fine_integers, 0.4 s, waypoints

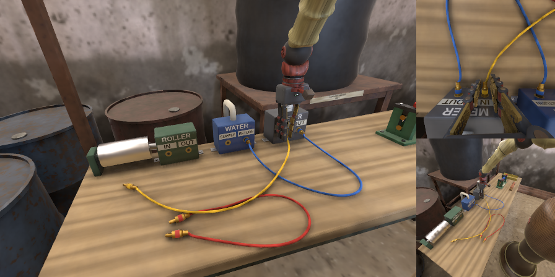R 734 -174 899, -1 0 -100, -7 100 0, 24. Base. Camera 133 233 1260, 87 -17 -47, -22 -97 -7
73416,-17389,89931,1118,-31344,-36,2387,0,0,0

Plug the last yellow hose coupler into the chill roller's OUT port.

72999,-17445,90638,1123,-31331,-37,3095,8,0,1
